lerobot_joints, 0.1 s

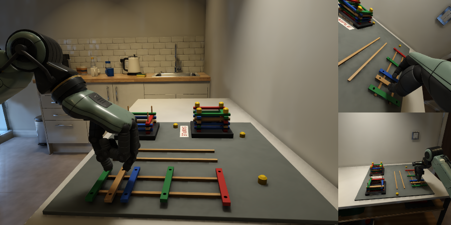R joints -7 -7 129 -8 -85 11, 501 40 64, 0 0 -100, 99 -11 0, 10, tips 20 36 149, 21 77 150, 8 53 89, -13 48 79. Torso joints 690. Base. Camera 605 -366 284, 2 96 -26, 100 -3 -2
{"j1.pos": -6.6, "j2.pos": -7.1, "j3.pos": 128.8, "j4.pos": -7.7, "j5.pos": -85.2, "j6.pos": 10.9, "grip.pos": 8, "thumb_x.pos": 20.0, "thumb_y.pos": 35.9, "thumb_z.pos": 148.9, "index_x.pos": 20.9, "index_y.pos": 76.6, "index_z.pos": 150.0, "middle_x.pos": 8.2, "middle_y.pos": 52.7, "middle_z.pos": 89.1, "ring_x.pos": -13.3, "ring_y.pos": 48.3, "ring_z.pos": 79.4, "t1.pos": 689.8, "forward.pos": 0.0, "left.pos": 0.0, "turn_left.pos": 0.0}

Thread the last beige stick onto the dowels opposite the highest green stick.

{"j1.pos": -6.9, "j2.pos": -8.1, "j3.pos": 127.6, "j4.pos": -8.0, "j5.pos": -83.1, "j6.pos": 11.3, "grip.pos": 6, "thumb_x.pos": 20.0, "thumb_y.pos": 38.9, "thumb_z.pos": 148.4, "index_x.pos": 20.8, "index_y.pos": 75.0, "index_z.pos": 149.5, "middle_x.pos": 8.2, "middle_y.pos": 52.8, "middle_z.pos": 88.5, "ring_x.pos": -13.4, "ring_y.pos": 48.8, "ring_z.pos": 79.2, "t1.pos": 689.8, "forward.pos": -0.2, "left.pos": 0.0, "turn_left.pos": 0.0}
